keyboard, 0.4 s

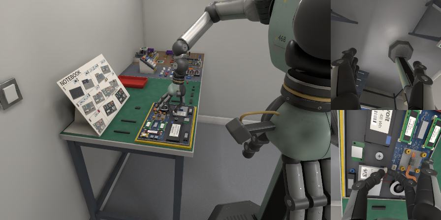R 46 568 935, -12 98 -12, -99 -14 -9, 4, tips 0 -11 145, 23 89 140, 0 10 147, -23 88 140. L 165 261 212, 0 100 0, -16 0 99, 126, tips 0 76 145, 23 -74 147, 0 -74 147, -23 -74 147. Base. Camera 620, 0 52 85, 100 0 0

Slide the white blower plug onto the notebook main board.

R> a6 f3 s1 k7 e12 j1 x4
